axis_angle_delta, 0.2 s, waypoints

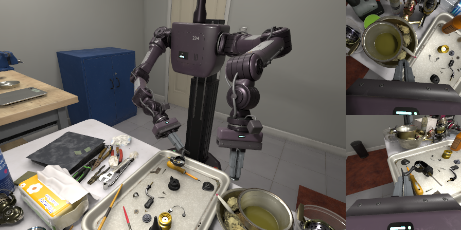R 547 227 81, 21 85 -47, 97 -24 0, 3. L 648 469 154, 27 16 -95, 51 -86 0, 4. Camera 1109 555 526, -75 -50 -43, -57 82 5

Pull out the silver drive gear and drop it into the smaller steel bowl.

right position: 0.0 0.0 0.0; rotation: 0.78 -0.62 0.09 0.1; gripper: 0.0
left position: 0.8 4.6 -0.1; rotation: 0.53 -0.84 -0.10 5.1; gripper: 0.0
